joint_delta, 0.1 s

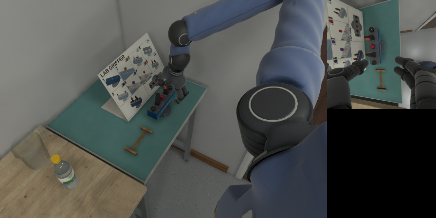R joints 70 122 -93 134 -66 -23 -38, 239 -749 239, 9 -28 -96, -74 63 -26, 70, tips 0 -47 177, 15 45 178, -15 46 178. Torso joints 917. Base. Camera 313 60 1071, -4 -65 -76, -100 5 0

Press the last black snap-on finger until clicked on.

done
